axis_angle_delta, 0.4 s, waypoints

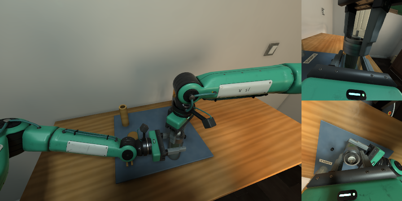R 415 -166 147, -1 1 -100, -61 80 1, 53. L 416 -182 101, -1 -100 -2, -100 1 -1, 57. Camera 141 -16 532, 79 -14 -60, -17 -99 0

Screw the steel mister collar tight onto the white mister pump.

right position: 0.0 0.0 -0.1; rotation: -0.02 0.00 -1.00 42.9; gripper: 4.3
left position: 0.0 0.0 0.0; rotation: 0.97 0.15 0.20 0.3; gripper: 4.9
